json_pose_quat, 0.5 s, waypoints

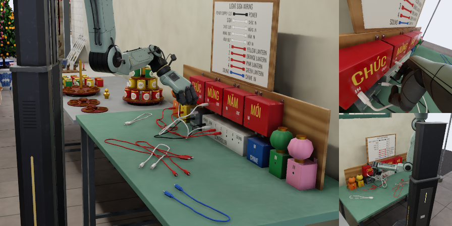R 422 326 121, 31 24 -92, 61 -79 0, 9, tips 22 37 129, 24 76 130, 8 53 90, -13 48 79. Base. Camera 313 -1598 546, 1 97 -23, 100 -1 2
{"arm": {"position": [0.422, 0.326, 0.121], "rotation": [0.066, -0.928, -0.316, -0.189], "gripper": 0.009, "thumb": [0.022, 0.037, 0.129], "index": [0.024, 0.076, 0.130], "middle": [0.008, 0.053, 0.090], "ring": [-0.013, 0.048, 0.079]}, "base": [0.000, 0.000, 0.000]}

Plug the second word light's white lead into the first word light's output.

{"arm": {"position": [0.450, 0.334, 0.077], "rotation": [0.065, -0.925, -0.323, -0.186], "thumb": [0.023, 0.037, 0.129]}}
